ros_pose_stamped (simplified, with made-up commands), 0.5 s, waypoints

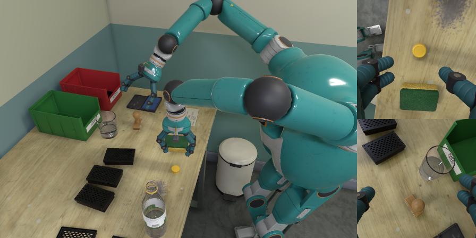R 616 -187 175, 58 27 -77, 67 -70 26, 110, tips 0 -64 146, 12 63 147, -12 63 147. L 488 55 108, 0 0 -100, 98 -21 0, 58, tips 0 38 145, 12 -37 147, -12 -37 147. Camera 567 709 778, -10 -77 -63, -99 14 -1
right_pose: {position: {x: 0.6159, y: -0.1868, z: 0.1746}, orientation: {x: -0.856, y: -0.388, z: -0.342, w: 0.003}}
right_gripper: {position: 0.1104}
right_thumb: {thumb_x: 0.0000, thumb_y: -0.0645, thumb_z: 0.1456}
right_index: {index_x: 0.0115, index_y: 0.0631, index_z: 0.1468}
right_middle: {middle_x: -0.0115, middle_y: 0.0631, middle_z: 0.1468}
left_pose: {position: {x: 0.4882, y: 0.0553, z: 0.1080}, orientation: {x: -0.778, y: -0.628, z: -0.001, w: 0.001}}
left_gripper: {position: 0.0585}
left_thumb: {thumb_x: 0.0000, thumb_y: 0.0382, thumb_z: 0.1453}
left_index: {index_x: 0.0115, index_y: -0.0373, index_z: 0.1467}
left_middle: {middle_x: -0.0115, middle_y: -0.0373, middle_z: 0.1467}

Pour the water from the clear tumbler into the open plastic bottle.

right_pose: {position: {x: 0.6803, y: -0.2065, z: 0.1224}, orientation: {x: -0.899, y: -0.162, z: -0.403, w: 0.064}}
right_gripper: {position: 0.1108}
right_thumb: {thumb_x: 0.0000, thumb_y: -0.0647, thumb_z: 0.1460}
right_index: {index_x: 0.0115, index_y: 0.0634, index_z: 0.1467}
right_middle: {middle_x: -0.0115, middle_y: 0.0634, middle_z: 0.1467}
left_pose: {position: {x: 0.4968, y: 0.0482, z: 0.0604}, orientation: {x: -0.723, y: -0.691, z: 0.000, w: -0.003}}
left_gripper: {position: 0.0587}
left_thumb: {thumb_x: 0.0000, thumb_y: 0.0385, thumb_z: 0.1453}
left_index: {index_x: 0.0115, index_y: -0.0374, index_z: 0.1461}
left_middle: {middle_x: -0.0115, middle_y: -0.0374, middle_z: 0.1461}
